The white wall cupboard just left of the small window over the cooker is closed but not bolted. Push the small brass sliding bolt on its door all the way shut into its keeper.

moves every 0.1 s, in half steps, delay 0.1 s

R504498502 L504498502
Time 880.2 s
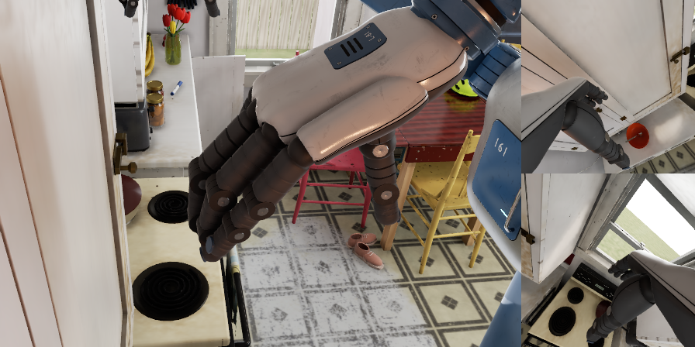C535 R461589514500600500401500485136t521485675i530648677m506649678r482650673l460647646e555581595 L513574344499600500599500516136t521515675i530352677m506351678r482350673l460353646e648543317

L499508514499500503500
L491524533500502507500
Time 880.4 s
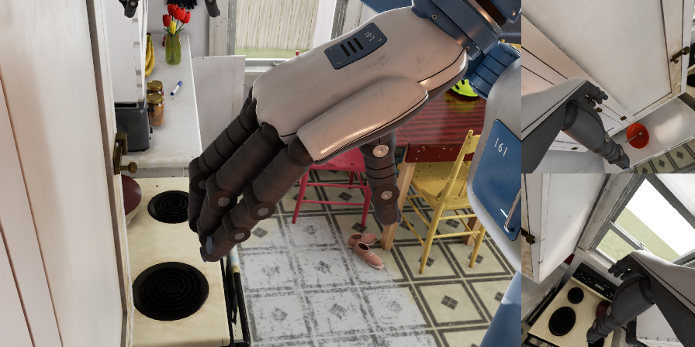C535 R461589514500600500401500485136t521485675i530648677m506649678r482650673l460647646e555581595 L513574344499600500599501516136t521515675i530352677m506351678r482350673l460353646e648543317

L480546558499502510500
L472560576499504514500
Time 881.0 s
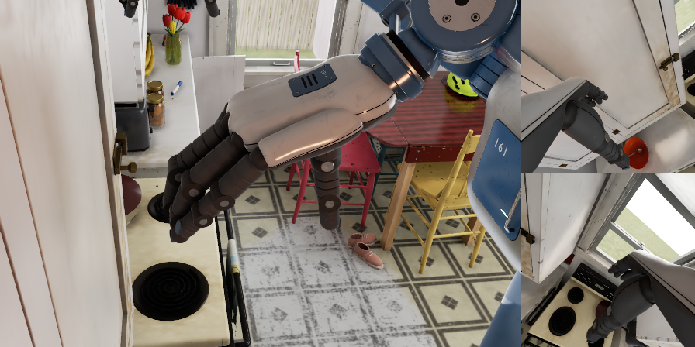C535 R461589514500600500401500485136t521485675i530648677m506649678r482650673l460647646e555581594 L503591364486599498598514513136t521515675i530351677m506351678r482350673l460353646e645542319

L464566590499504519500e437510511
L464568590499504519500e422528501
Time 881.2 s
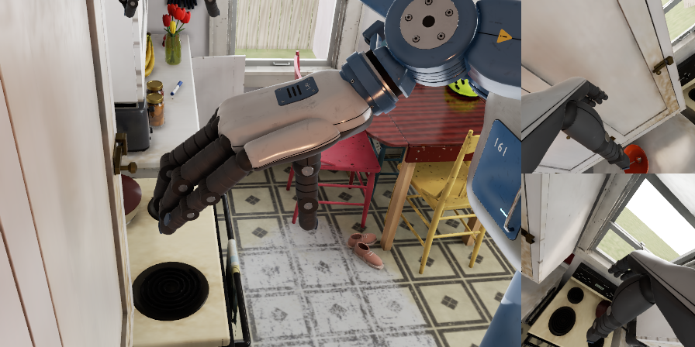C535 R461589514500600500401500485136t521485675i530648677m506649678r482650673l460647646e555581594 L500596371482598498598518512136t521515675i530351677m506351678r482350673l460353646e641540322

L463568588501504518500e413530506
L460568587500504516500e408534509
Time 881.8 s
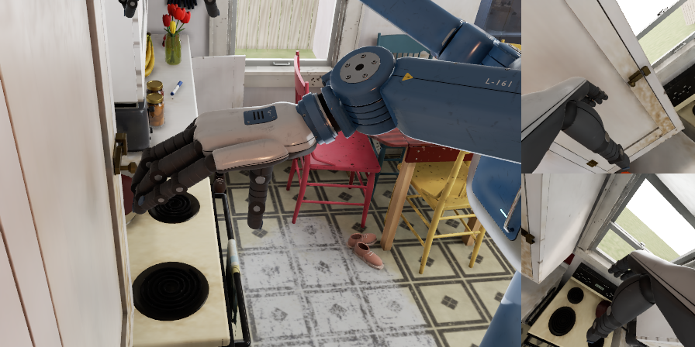C535 R461589514500600500401500485136t521485675i530648677m506649678r482650673l460647646e555581594 L485618399465594496593535507136t521515675i530351677m506351678r482350673l460353646e618547325

L475538558501502513500e426544515
L482530540501502509500
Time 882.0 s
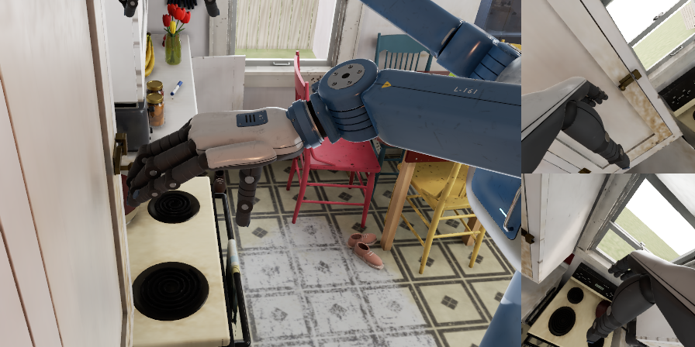C535 R461589514500600500401500485136t521485675i530648677m506649678r482650673l460647646e555581595 L482623406461592496592539506136t521515675i530351677m506351678r482350673l460353646e610551327

L491518524501502506500
hold
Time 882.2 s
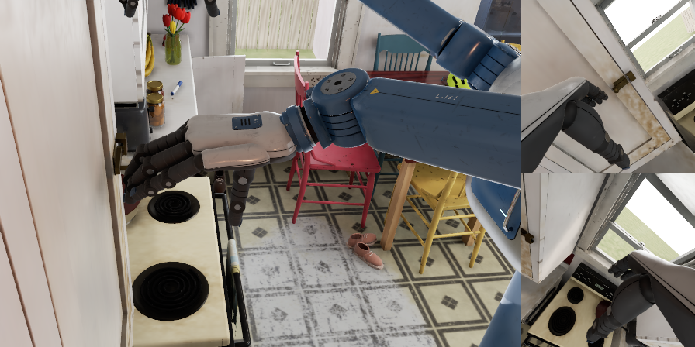C535 R461589514500600500401500485136t521485675i530648677m506649678r482650673l460647646e556581595 L480625410459591497591541506136t521516675i530351677m506351678r482350673l460353646e605553329

hold
hold
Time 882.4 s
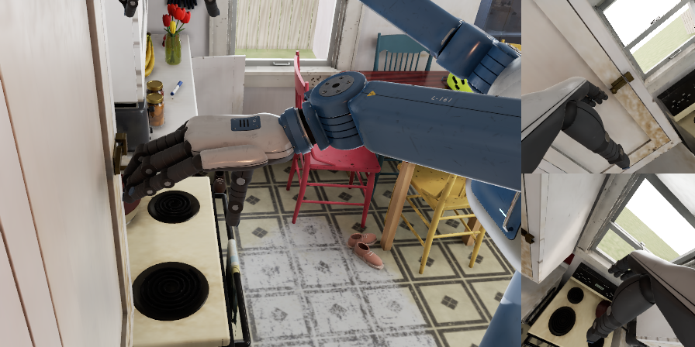C535 R461589514500600500401500485136t521485675i530648677m506649678r482650673l460647646e556581595 L479626411458591497590542506136t521516675i530351677m506351678r482350673l460353646e604554330

hold
hold
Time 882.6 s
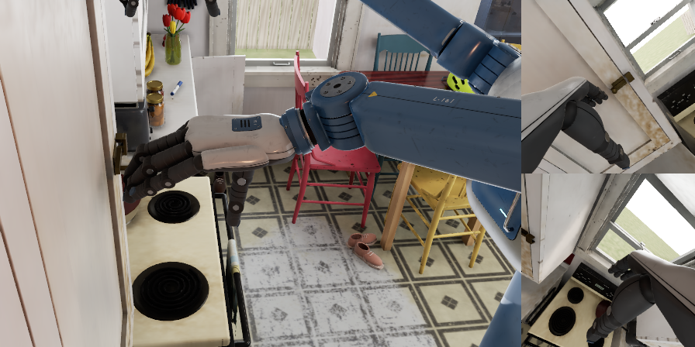C535 R461589514500600500401500485136t521485675i530648677m506649678r482650673l460647646e556581595 L479626411458591497590542506136t521516675i530351677m506351678r482350673l460353646e604554329

hold
L503496498
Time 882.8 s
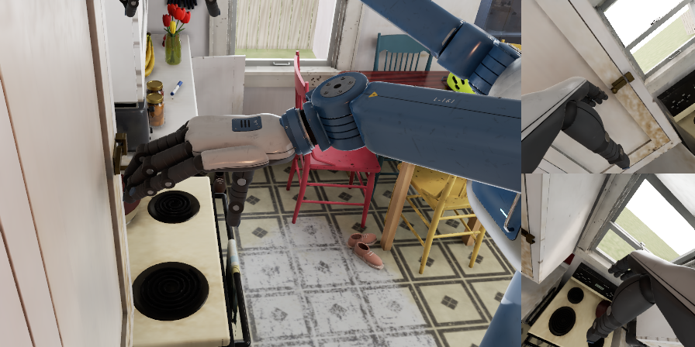C535 R461589514500600500401500485136t521485675i530648677m506649678r482650673l460647646e556581595 L479626411458591497590542505136t521516675i530351677m506351678r482350673l460353646e604554329

hold
hold
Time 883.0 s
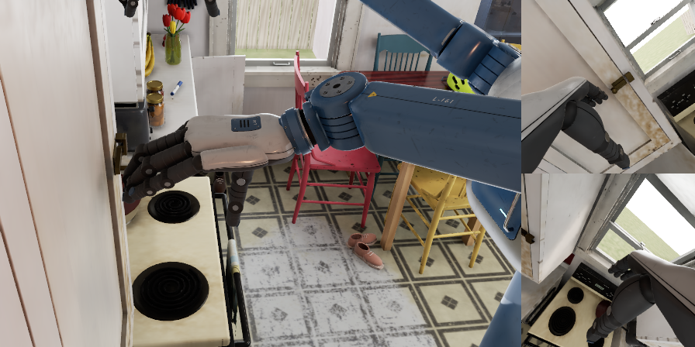C535 R461589514500600500401500485136t521485675i530648677m506649678r482650673l460647646e555581595 L479626411458591497590542505136t521516675i530351677m506351678r482350673l460353646e604554329

hold
L496506509
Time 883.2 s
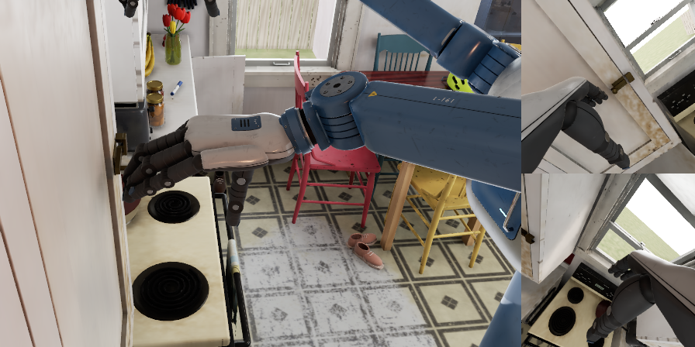C535 R461589514500600500401500485136t521485675i530648677m506649678r482650673l460647646e555581595 L479626411458591497590542505136t521516675i530351677m506351678r482350673l460353646e604554329

L486512520
L484512528
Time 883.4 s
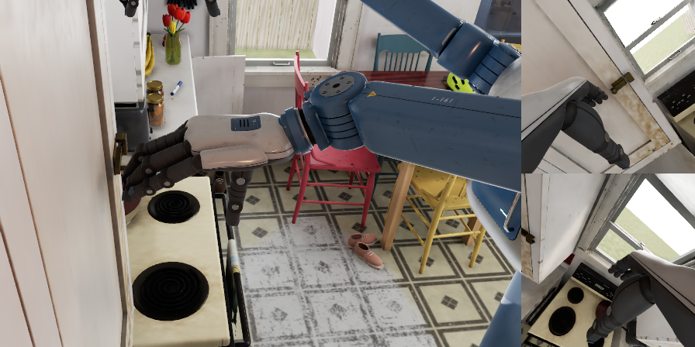C535 R461589514500600500401500485136t521485675i530648677m506649678r482650673l460647646e555581595 L479626411458591497590542506136t521516675i530351677m506351678r482350673l460353646e603554330

L487506530
L494500529e467514519
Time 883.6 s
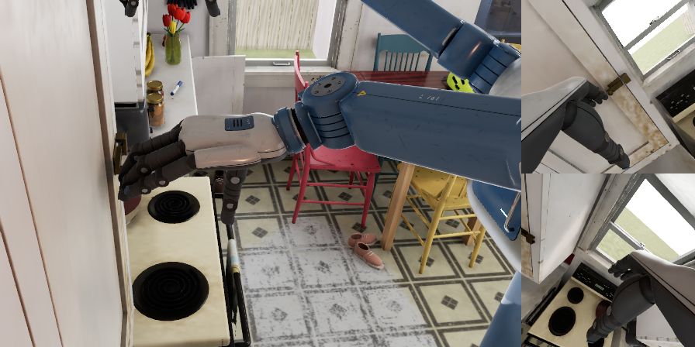C535 R461589514500600500401500485136t521485675i530648677m506649678r482650673l460647646e555581595 L477628415458591497591542506136t521516675i530351677m506351678r482350673l460353646e600554332

L499498531e467526510
L500498532e462536506
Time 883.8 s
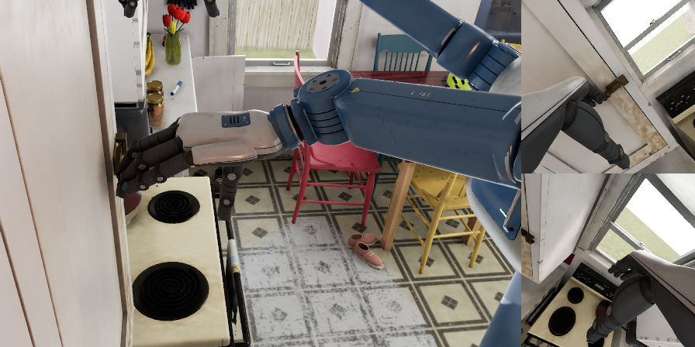C535 R461589514500600500401500484136t521485675i530648677m506649678r482650673l460647646e555581594 L476628417458591497590542507136t521516675i525353677m506351678r482350673l460353646e598554334

R504498500 L500498539i504497500e459542505
R503498505 L498498545e460544502
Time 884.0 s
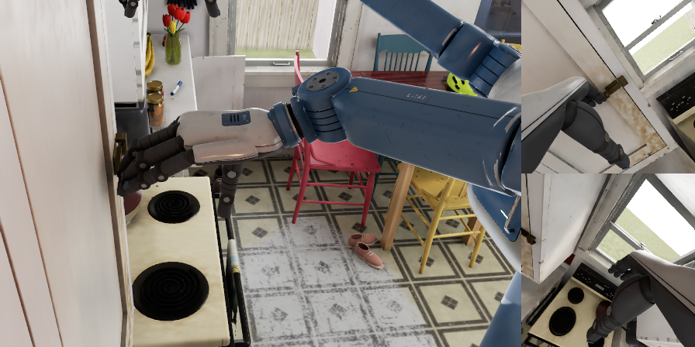C535 R461589513500600500401500484136t521485675i530648677m506649678r482650673l460647646e555582594 L476628418458591497590542508136t521516675i523353677m505351678r482350673l460353646e596557334

L498498545i508497499e464542502
L499498538i509497500e476530502
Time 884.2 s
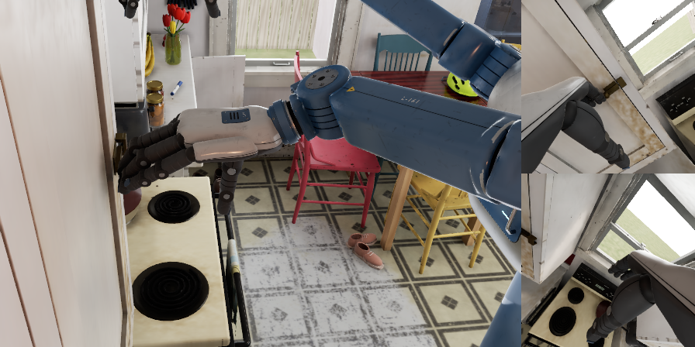C535 R462589512500600501401500484136t521485675i530648677m506649678r482650673l460647646e555581594 L475628420458591497590542510136t521515675i522353677m505351678r482350673l460353646e592561334

Li511496499
L503498521i512495499
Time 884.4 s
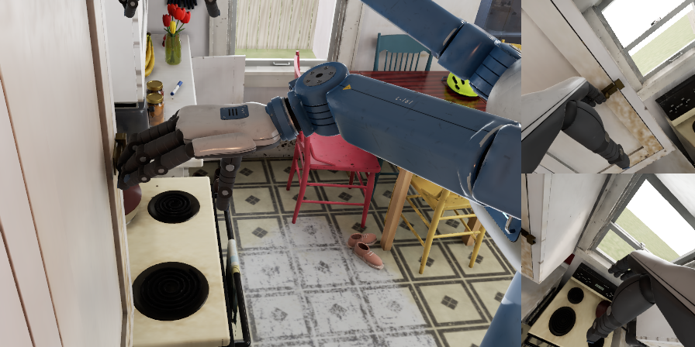C535 R461589513500600501401500485136t521485675i530648677m506649678r482650673l460647646e556581595 L475628422458590497590543510136t521515675i522354677m505351678r482350673l460353646e590564334

R504498502 L505498513i512494499
Li513493499
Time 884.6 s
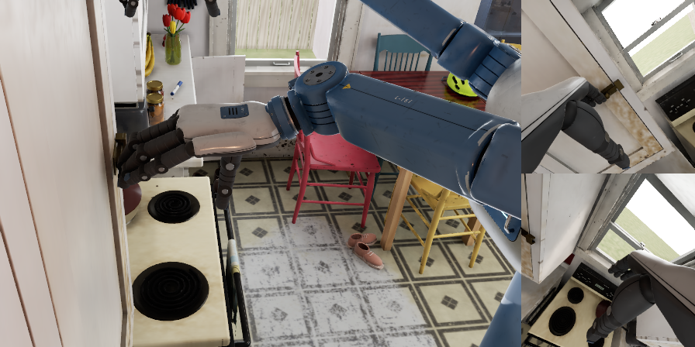C535 R461589513500600500401500485136t521485675i530648677m506649678r482650673l460647646e556582595 L475628422457590497590543510136t521516675i523354677m505351678r482350673l460353646e590564334

L507498505i514494498
L511496487i514495499
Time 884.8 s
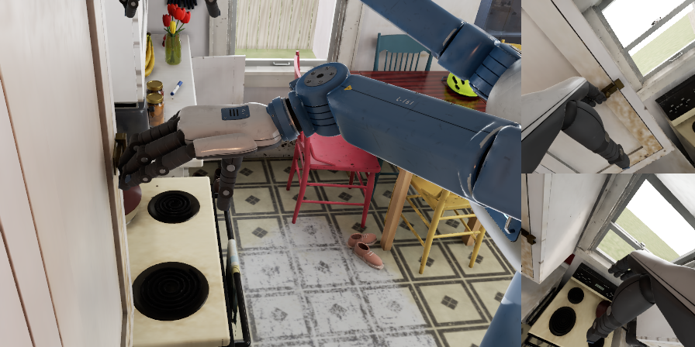C535 R461589513500600500401500485136t521485675i530648677m506649678r482650673l460647646e555582595 L475628422457590497590543510136t521516675i525353677m505351678r482350673l460353646e590564334

L529494467i515496499
L562490451
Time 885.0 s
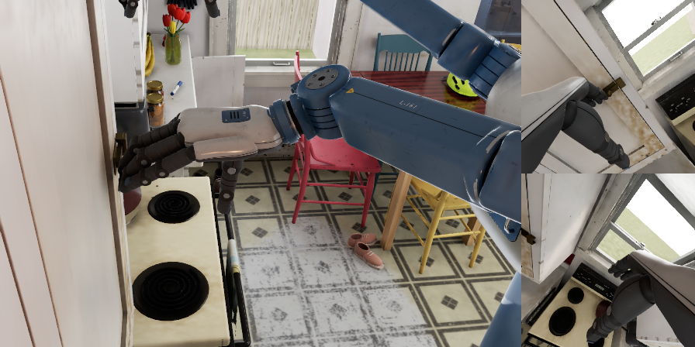C535 R461589513500600500401500485136t521485675i530648677m506649678r482650673l460647646e555581594 L476628419458591497590542509136t521515675i534351677m506351678r482350673l460353646e592565332

L594484451i507498499
R511494499 L614482462i495501501e568504442
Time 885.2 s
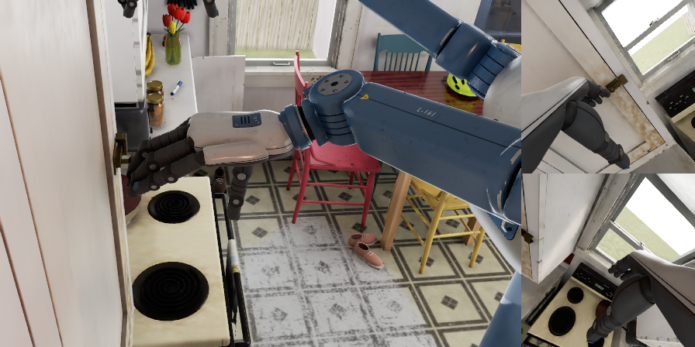C535 R460589515500600500401500485136t521485675i530648677m506649678r482650673l460647646e556582595 L481628415457590497590543507136t521516675i541348676m506351678r482350673l460353646e597565327

R511492491 L613482477i491503501e556504457
R505496493 L596486487i490503501e541500472
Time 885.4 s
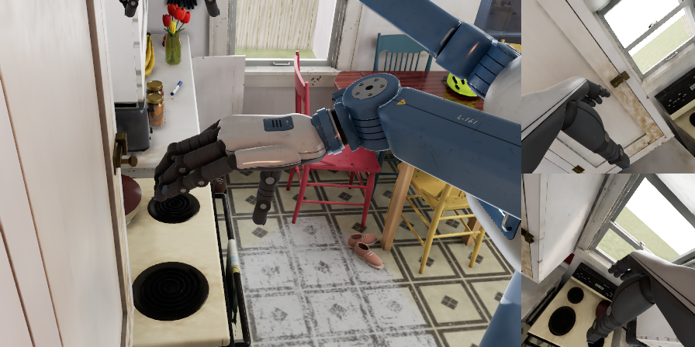C535 R461589515500600500401500485136t521485675i530648677m506649678r482650673l460647646e556582595 L493626413457590498590543506136t521516675i538349676m506351678r482350673l460353646e605565321

L563492494i494501500e524496486
R496502500 L528498500
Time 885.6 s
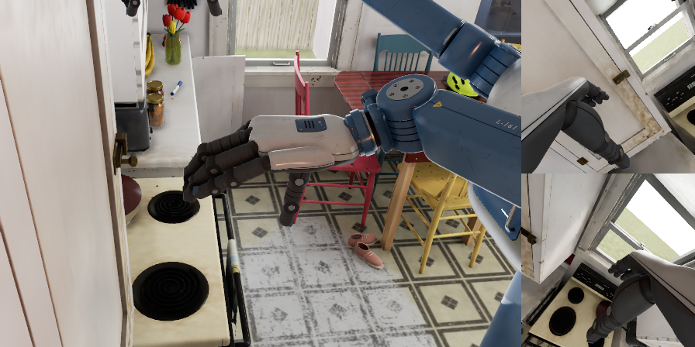C535 R462588513500600500401500484136t521484675i530648677m506649678r482650673l460647646e555581595 L502624411456590498590544506136t521516675i532354678m506351678r482350673l460353646e610565317

R497502506 L503500505
hold
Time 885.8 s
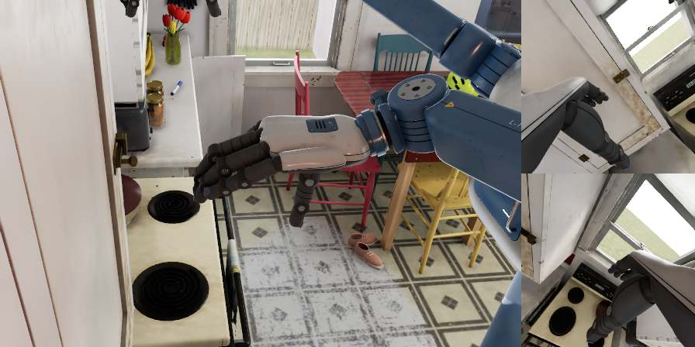C535 R462589513500600500401500484136t521484675i530648677m506649678r482650673l460647646e555581594 L504624411457590497590543506136t521516675i530355678m506351678r482350673l460353646e612565316

R503498505
hold
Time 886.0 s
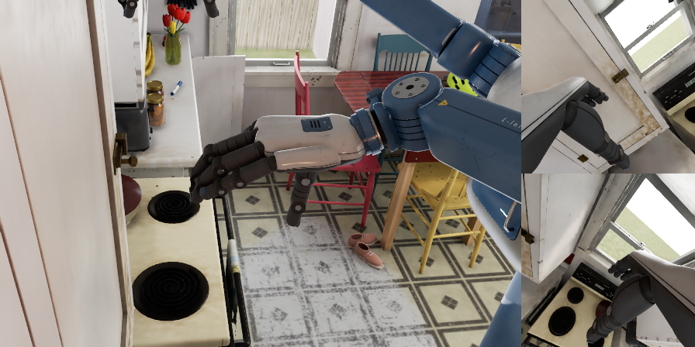C535 R460589514500600500401500485136t521484675i530648677m506649678r482650673l460647646e555582594 L503625412458591497590542506136t521516675i530355678m506351678r482350673l460353646e612564316

hold
L511496496
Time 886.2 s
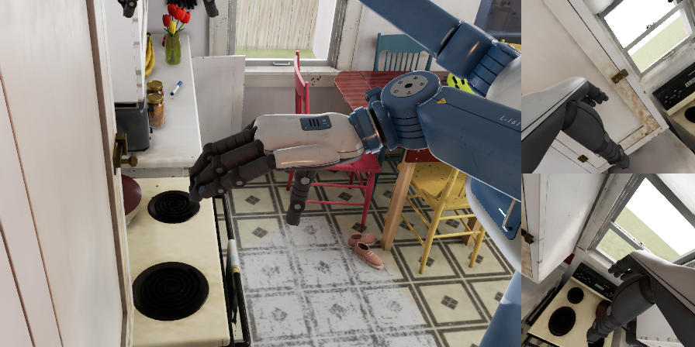C535 R461589514500600500401500485136t521484675i530648677m506649678r482650673l460647646e555581595 L503624412458591497590542506136t521516675i530355678m506351678r482350673l460353646e612564316

L511496496
L510496497
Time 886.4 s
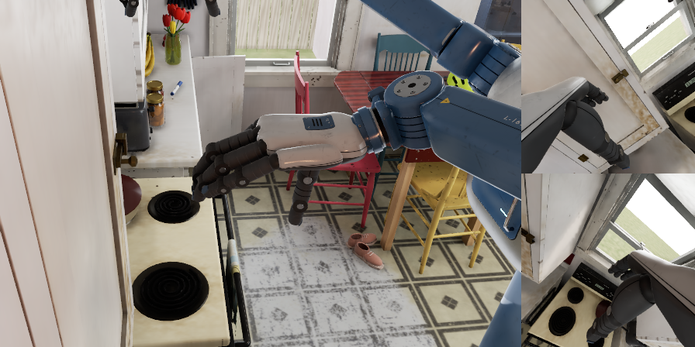C535 R461589514500600500401500485136t521484675i530648677m506649678r482650673l460647646e555581595 L504624412458591497590542506136t521516675i530355678m506351678r482350673l460353646e612564316

L504498500
hold
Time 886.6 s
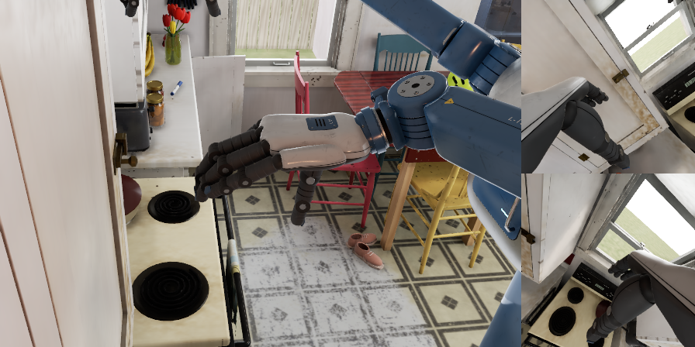C535 R461589514500600500401500485136t521484675i530648677m506649678r482650673l460647646e555581595 L505624411458591497590542506136t521516675i530355678m506351678r482350673l460353646e613564316

hold
hold
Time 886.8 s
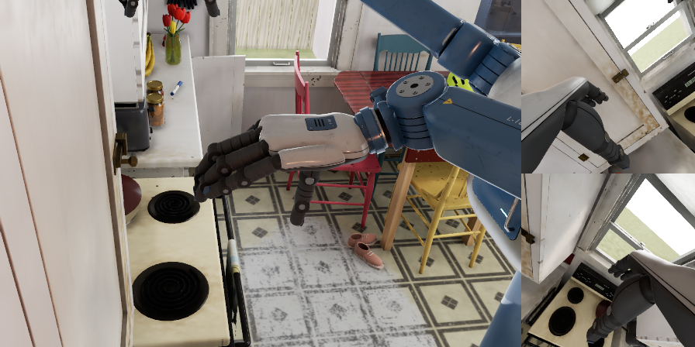C535 R461589514500600500401500485136t521484675i530648677m506649678r482650673l460647646e555581594 L504624411458591497590542506136t521516675i530355678m506351678r482350673l460353646e613564316

hold
hold
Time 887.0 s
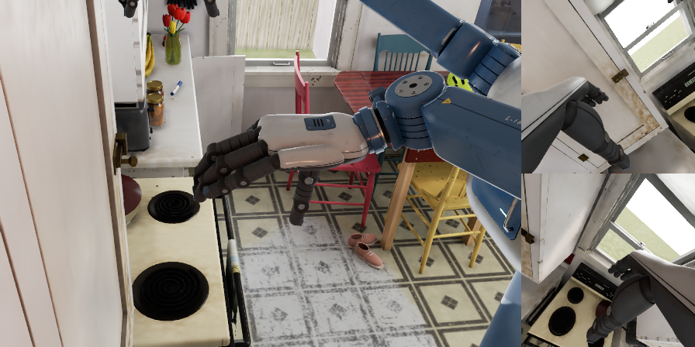C535 R461589514500600500401500485136t521484675i530648677m506649678r482650673l460647646e555581595 L504624412458591497590542506136t521516675i530355678m506351678r482350673l460353646e613564316

hold
hold
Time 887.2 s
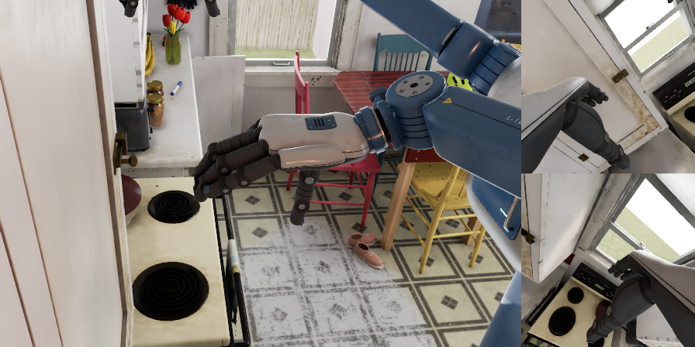C535 R461589514500600500401500485136t521484675i530648677m506649678r482650673l460647646e555581595 L504624412458591497590542506136t521516675i530355678m506351678r482350673l460353646e613564316

hold
hold
hold
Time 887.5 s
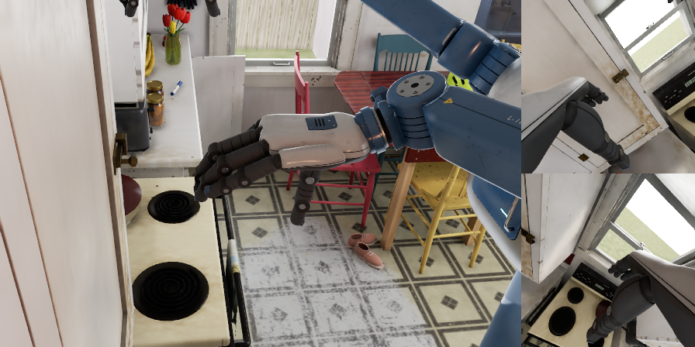C535 R461589514500600500401500485136t521484675i530648677m506649678r482650673l460647646e555581595 L504624411458591497590542506136t521516675i530355678m506351678r482350673l460353646e613564316

hold
hold
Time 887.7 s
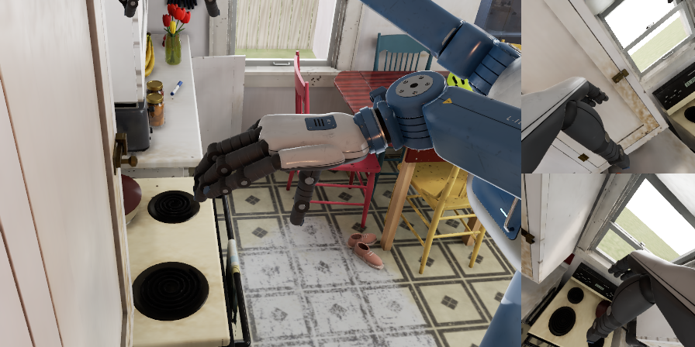C535 R461589514500600500401500485136t521484675i530648677m506649678r482650673l460647646e555581595 L504624411458591497590542506136t521516675i530355678m506351678r482350673l460353646e613564316

hold
hold
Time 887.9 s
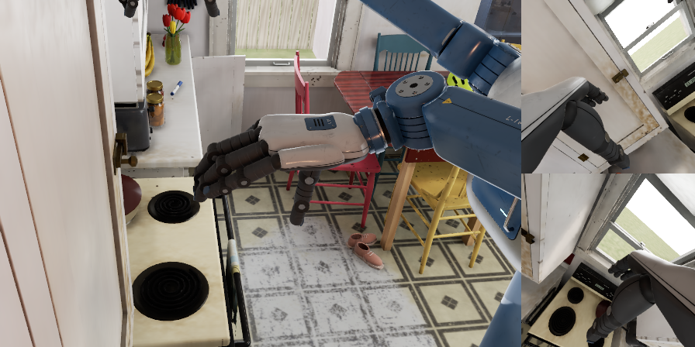C535 R461589514500600500401500485136t521484675i530648677m506649678r482650673l460647646e555581595 L504624411458591497590542506136t521516675i530355678m506351678r482350673l460353646e613564316

hold
hold
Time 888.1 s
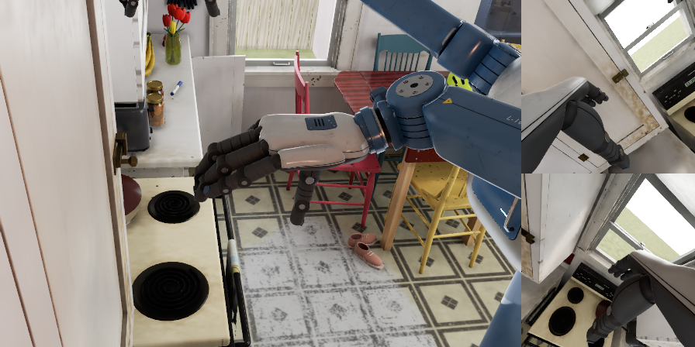C535 R461589514500600500401500485136t521484675i530648677m506649678r482650673l460647646e555581595 L504624412458591497590542506136t521516675i530355678m506351678r482350673l460353646e613564316

hold
L504498500
done
